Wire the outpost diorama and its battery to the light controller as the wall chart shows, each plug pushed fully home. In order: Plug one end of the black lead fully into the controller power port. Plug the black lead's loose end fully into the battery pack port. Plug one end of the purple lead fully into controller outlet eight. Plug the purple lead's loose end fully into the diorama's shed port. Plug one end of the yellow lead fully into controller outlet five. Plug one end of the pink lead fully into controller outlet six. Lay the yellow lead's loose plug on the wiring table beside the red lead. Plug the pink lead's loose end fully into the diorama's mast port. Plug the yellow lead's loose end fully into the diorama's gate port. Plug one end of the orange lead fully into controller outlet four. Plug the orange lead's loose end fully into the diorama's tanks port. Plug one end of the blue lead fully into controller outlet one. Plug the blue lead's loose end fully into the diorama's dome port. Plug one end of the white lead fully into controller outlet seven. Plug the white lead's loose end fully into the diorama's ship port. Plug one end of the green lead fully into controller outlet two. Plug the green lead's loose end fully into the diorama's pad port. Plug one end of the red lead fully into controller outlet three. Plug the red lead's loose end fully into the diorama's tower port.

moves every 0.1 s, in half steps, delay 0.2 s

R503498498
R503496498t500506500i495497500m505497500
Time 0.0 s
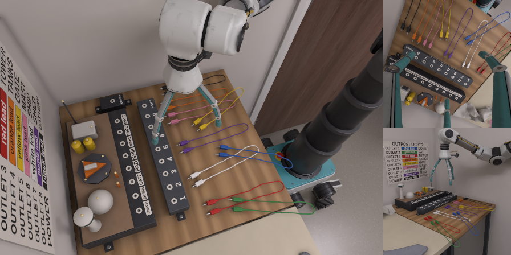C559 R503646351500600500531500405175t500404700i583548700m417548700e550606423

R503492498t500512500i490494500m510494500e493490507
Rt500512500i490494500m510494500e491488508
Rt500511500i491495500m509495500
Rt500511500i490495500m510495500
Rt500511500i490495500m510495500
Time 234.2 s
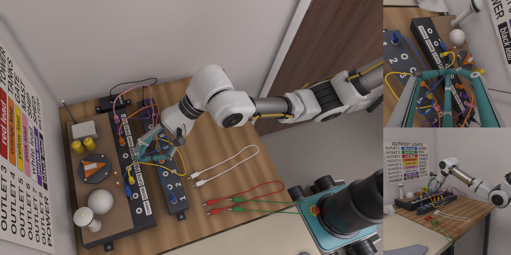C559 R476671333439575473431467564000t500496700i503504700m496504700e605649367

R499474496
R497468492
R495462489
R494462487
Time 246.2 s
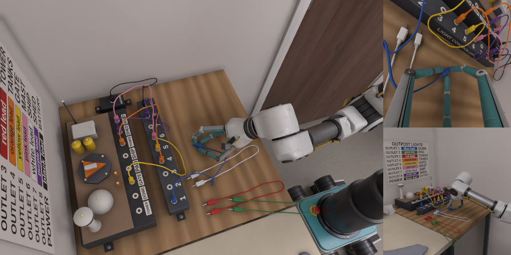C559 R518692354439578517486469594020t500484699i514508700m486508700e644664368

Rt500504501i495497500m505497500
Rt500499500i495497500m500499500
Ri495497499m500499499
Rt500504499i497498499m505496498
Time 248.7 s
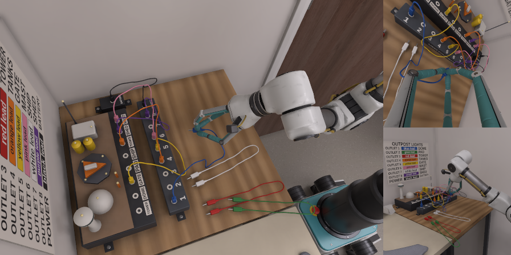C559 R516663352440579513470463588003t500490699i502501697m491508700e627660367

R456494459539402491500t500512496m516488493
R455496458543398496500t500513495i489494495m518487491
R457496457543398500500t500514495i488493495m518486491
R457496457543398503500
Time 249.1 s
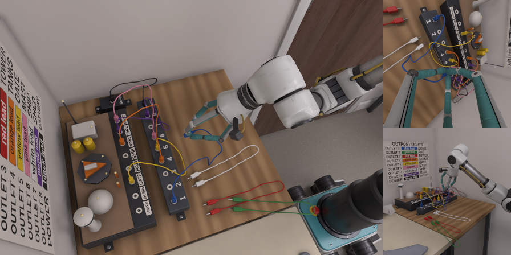C559 R509659345443582501429451551003t500490699i502501697m491508700e614654379

R456496455543398507500
R456496455545398511500
R457498454548400514500
R457498454550400517500
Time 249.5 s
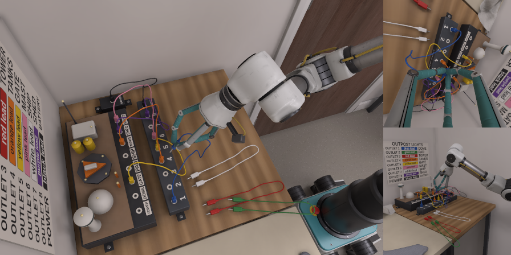C559 R500659336446584488418445484003t500490699i502501697m492508700e603644391

R456498452549402520500
R456496452553402522500
R456496452554402524500
R457496454557404524500
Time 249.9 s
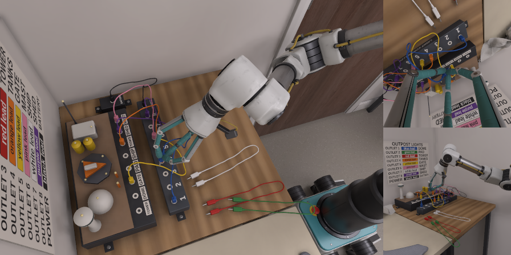C559 R492659328448583482452454426003t500490699i502501697m492508700e592633398

R459498453557404524500
R460496454559408523500
R461496456557414524500
R467496462549426520500
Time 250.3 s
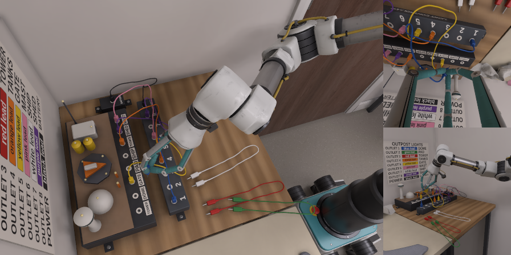C559 R485659320448583480504478402002t500490699i502501697m492508700e583623397

R475498469540440517500
R484508479528458513500
R491524487518474509500
R497544492511486505500
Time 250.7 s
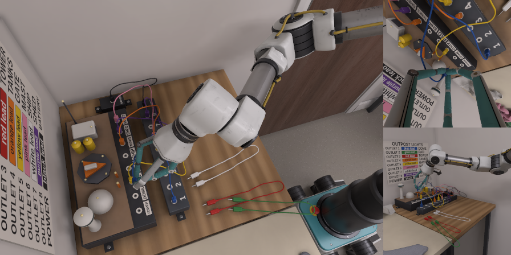C559 R477659312447583481556517419002t500490699i502501697m492508700e576615393

R501558494504494502500
R502556496
R503544498
R503522501
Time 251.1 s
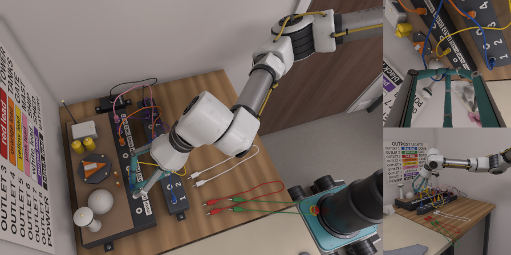C559 R475666310446582481564525428002t500490699i502501697m492508700e576615391

hold
hold
hold
R502498499501500494500
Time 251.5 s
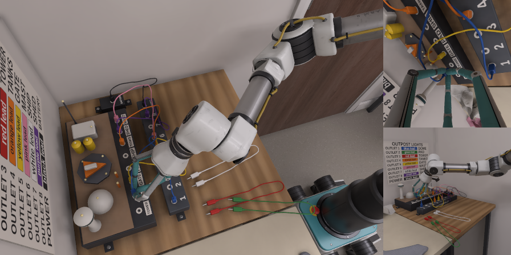C559 R475672310446582481564525428002t500490699i502501697m492508700e577618391

R499500498499500488500
R499500498
R502502499
R503502498
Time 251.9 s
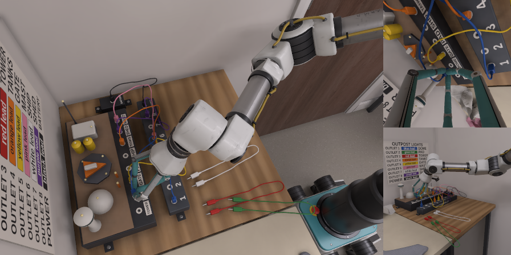C559 R475673311450584481565523428002t500490699i502501697m492508700e577617390

R503502498
R503504498
R502504499
hold
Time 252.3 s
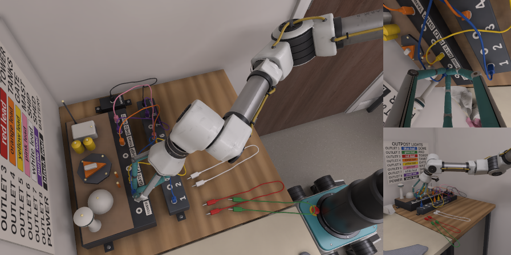C559 R475674311451585481566522428002t500490699i502501697m492508700e576617389

hold
hold
R504502499
R504504499
R506508501
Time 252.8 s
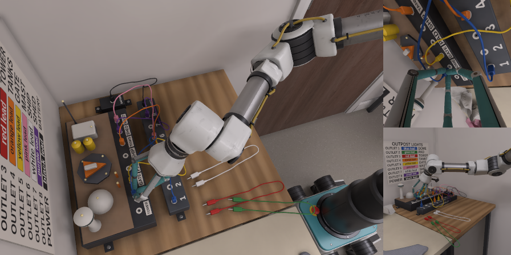C559 R475675311451585481566522428002t500490699i502501697m492508700e576617389

R504508499
R504510499
R503510501
R503510501
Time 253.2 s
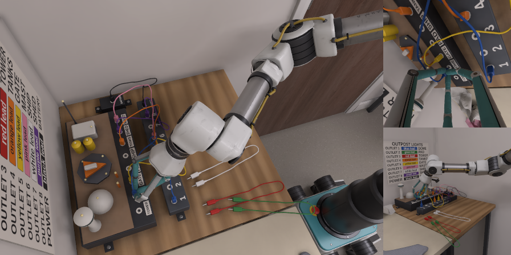C559 R475675311450584480566522428002t500490699i501501697m491508700e577617389

hold
hold
hold
R503500501t500512496i491495496m516488493
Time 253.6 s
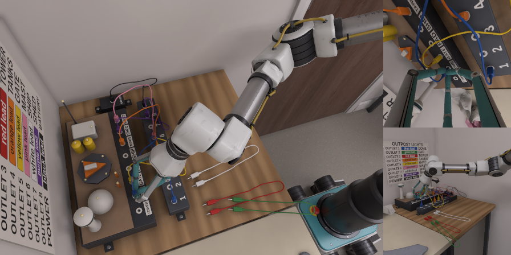C559 R475676311450584480566522428002t500490699i501500697m491508700e577618389

R502498499t500505498i500500499m508493496
Rt500497500i509505502m499498499
R503496498t500495501i512507503m495500500
R502490496504502499500t500495501i512507503m495500500
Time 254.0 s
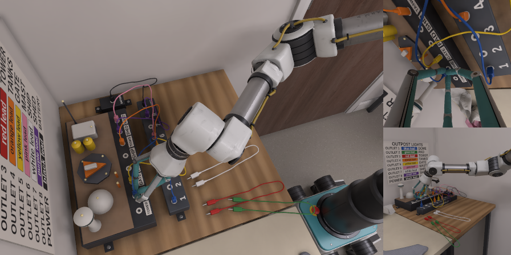C559 R476676311450585480566522428002t500490699i501501697m491508700e577618389

R499482496506504501500t500496500i506504501m496500500
R497476492508504502500t500499500i502501500m499500500
R498478494508504504500
R499484496
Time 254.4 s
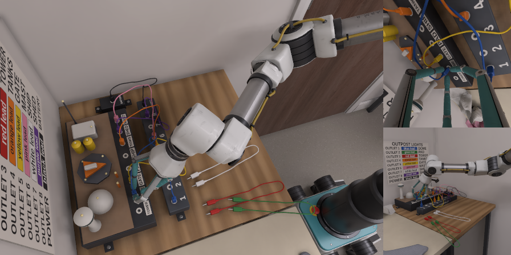C559 R475676311450585482565522428017t500485700i513507700m487508700e576617388

Ri499500500
hold
R502496499502500499500t500503500i498499500m503499500
Rt500505500i496497500m505498500
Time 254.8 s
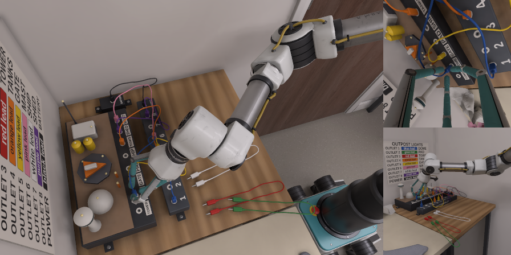C559 R475673310449585486563526427019t500485700i514508699m486507700e575616386

Rt500505500
Rt500505500i496497500m505497500
Rt500505500i496498500m504497500
Rt500505500i496498500m505497500
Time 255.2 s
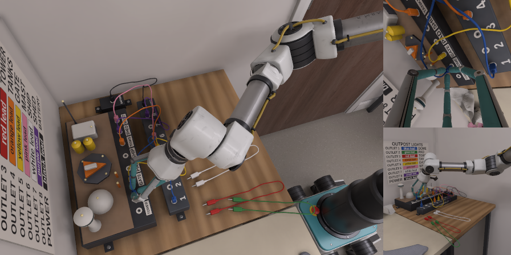C559 R474673310449585487563527427010t500489700i510506699m490506700e575616386

Rt500500499i496498500m500500499
Rt500499499i496498500
Rt500505499i497498499m505496498
Rt500510497i492495496m511493496
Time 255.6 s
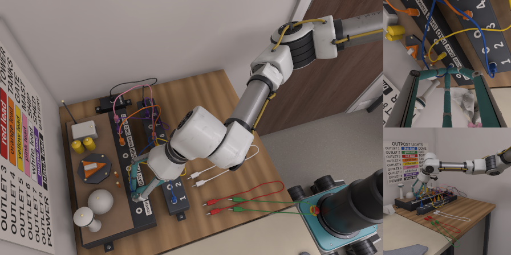C559 R474673310449585487563527427004t500491700i506503700m492505700e575616386

R503498498
R503504498t500506498i494497497
R504512499m508495497
R506516501t500506498i493496497m509494497
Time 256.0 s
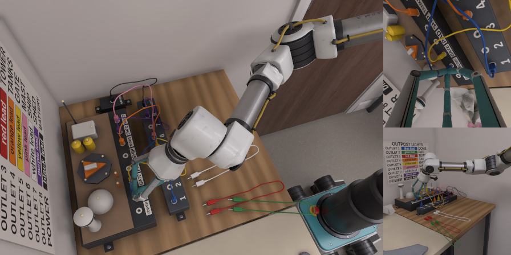C559 R475673310449585487563527427000t500495699i504503699m495504699e575616386

R508520502
R508524502
R508528502
R508528502
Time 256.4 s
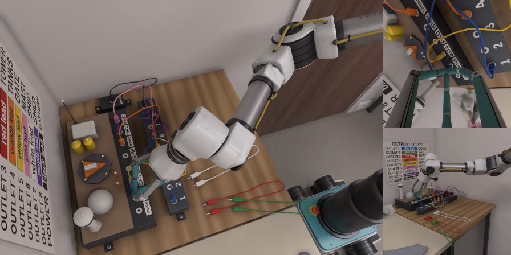C559 R475673310448584486563527427000t500494699i504503699m493502699e576617386

R507530503
hold
hold
R503510501
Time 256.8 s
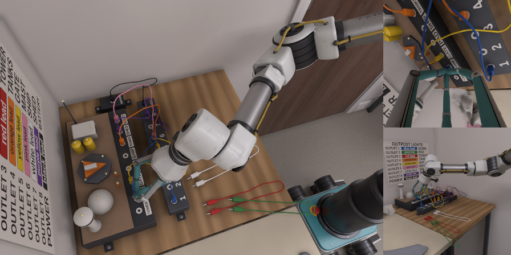C559 R476675310448584486563527427000t500494699i504503699m493502699e576618387

R504498499t500503498i498498498m506498497
R510486501t500496500i505502500m499503499
R519472504t500491501i510505501m494506500
R532446508t500490501i509505501m492506501
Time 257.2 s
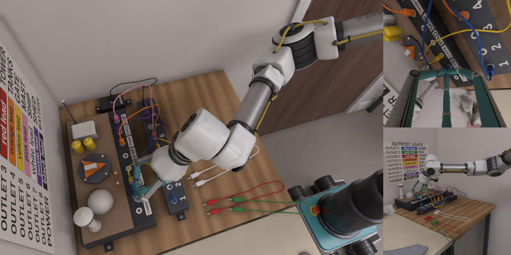C559 R476675310448585486563527427000t500493699i504503698m493502699e576618386

R543428510
R544426509498504501500t500498500
R540436509494508502500
R535458510485524503500
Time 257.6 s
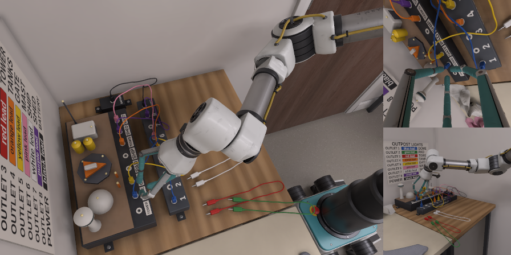C559 R481666312449585486563527427019t500483699i514508699m486508700e576616391

R535480513474542505500
R542496516461562509500
R545500518447576511500
R550500522437584510500
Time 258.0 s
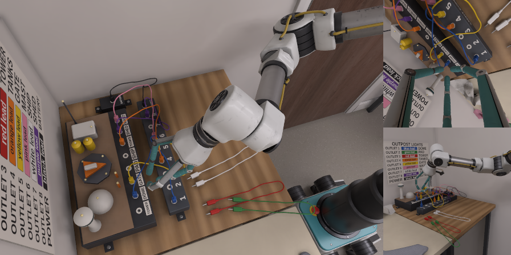C559 R487659314445583487552521417020t500483699i514508699m486508700e579617396

R553500522429586509500
R554500524423584503500
R553500525418582499500
R549498527415580492500
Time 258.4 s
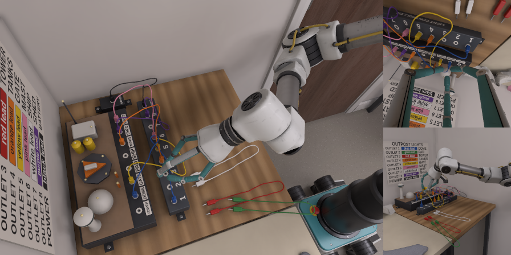C559 R495659318433573487499482402020t500483699i514508699m486508700e590630399

R549500527412578484500
R549498527409578474500
R548498528409576467500
R546496529409576460500
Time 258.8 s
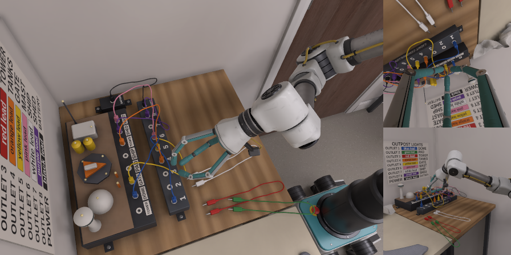C559 R503659322430570484459442429020t500483699i514508699m486508700e606645398

R545500528411574453500
R542516527418568449500
R537538523428560449500
R531568518446546459500
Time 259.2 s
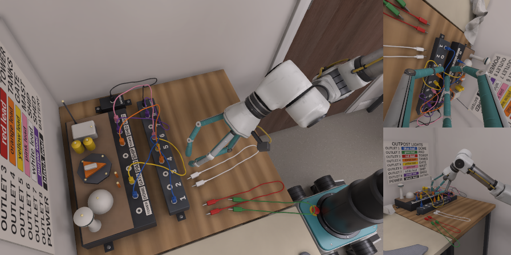C559 R513659327439574471422438505020t500483699i514508699m486508700e621655388

R522588512463534469500
R513602506482518483500
R506600501493508493500
R503578501
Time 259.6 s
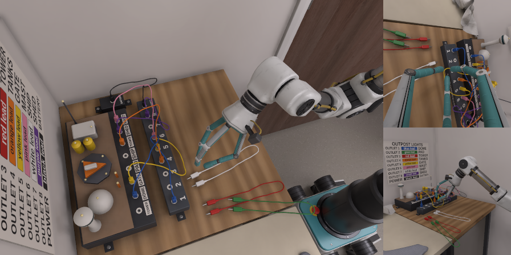C559 R518672330449577462417466544020t500483699i514508699m486508700e631661377

R503552501
R504526499
R503508498
hold
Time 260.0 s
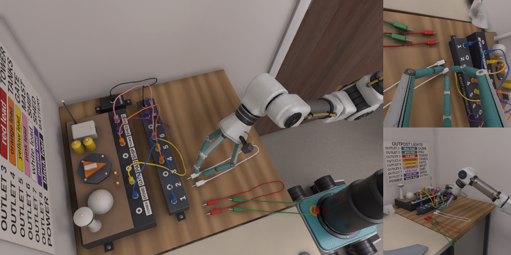C559 R518686330449577462417468546020t500483699i514508699m486508700e638662376

hold
hold
R497508499500502500500
R492520498500504500500
R487526494
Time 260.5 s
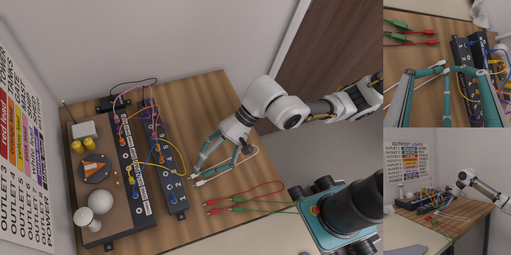C559 R518686330449577462417468546020t500483699i514508699m486508700e639663376

R486524493
R488516493
R494508494500500500500
R498502497
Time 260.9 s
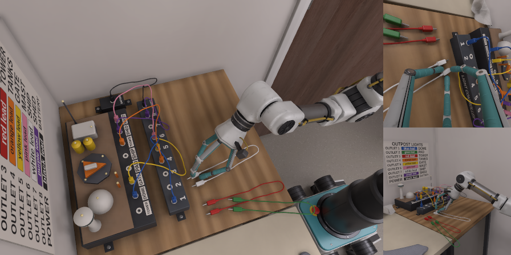C559 R516691329449577462418468547020t500483699i514508699m486508700e638663375

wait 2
Rt500502500i498499500m502498500
Rt500504500i496498500m504497500
Rt500504500m504497500
Rt500504500i496498500m504497500
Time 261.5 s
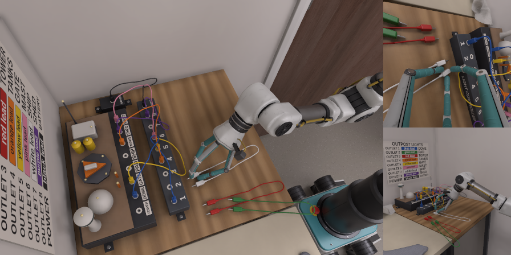C559 R515692329449577462418468547019t500484699i514508699m486508700e637662375

Rt500499500i496498500m500500499
Ri496498500m500500499
Ri496498500
Rt500502499i498499499m502498499
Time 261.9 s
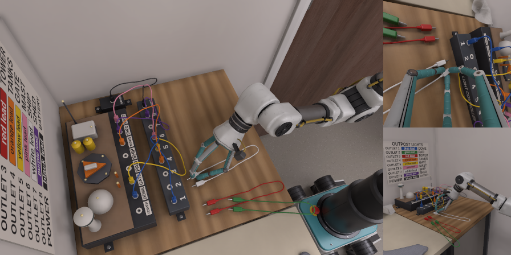C559 R515692329449577462418468547011t500488700i509505699m489507700e637662375

Rt500506498i493496497m508495497
Rt500508498i492495496m509494497
Ri491495496
R502492499t500507498i490494496m509493496
R502482499i491495497
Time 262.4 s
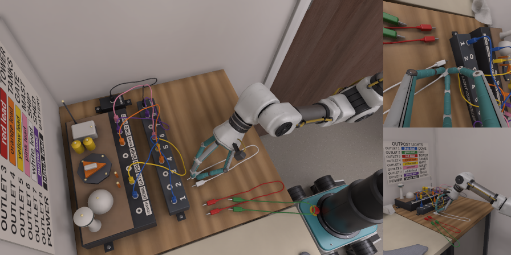C559 R515692329449577462418468547008t500488699i507504699m490507699e638662375

R502468499i493496498m510493496
R502456499t500504498i500500501m507494497
R502456499t500505498i503502501
R502464499m505492498
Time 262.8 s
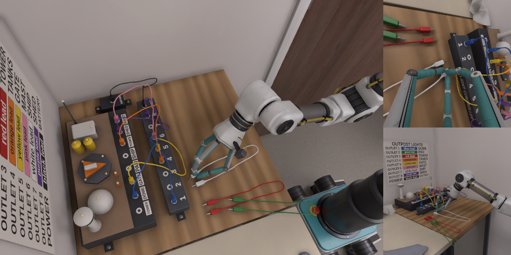C559 R515689329449577462418468547003t500489699i502501697m491507699e637662375

R502478499i501501500m504492498
R502488499i497498499
Rt500503499i499499499m502494498
hold
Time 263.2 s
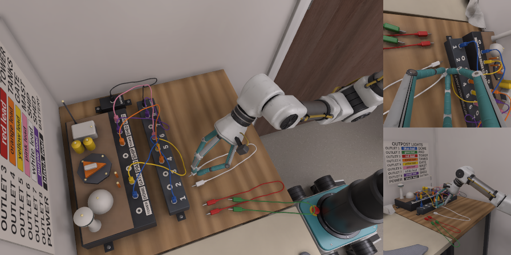C559 R515684329449577462418468547006t500489698i504503698m491507699e635662375

Ri501501500
Ri500500501
R504490499t500505499i498499500m505493498
R503472501i497498499
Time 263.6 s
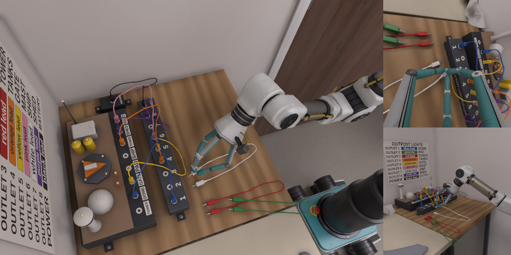C559 R515683329449577462418468547006t500488699i503502697m490507699e634662374

R499446503505494504500m506493498
R491412508514484507500t500506498i497499499m506492497
R481392518529470514500t500508497i496498498m508491496
R468390531549450523500t500510497i495497498m510490496
